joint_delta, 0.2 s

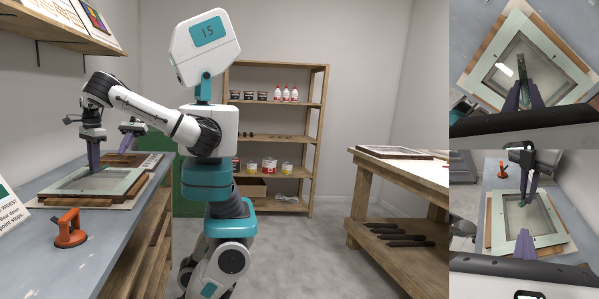R joints 82 72 -75 114 -62 59 -38, 447 -166 123, 19 70 -69, 96 -27 -1, 0. L joints 116 6 -114 76 -59 78 111, 490 3 93, 0 0 -100, 77 -64 0, 22. Torso joints 329. Base. Camera -1 1031 412, -2 -98 -21, -100 1 4

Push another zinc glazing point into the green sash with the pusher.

R541490483581387504694500 L484499524494479515350478 B500500500
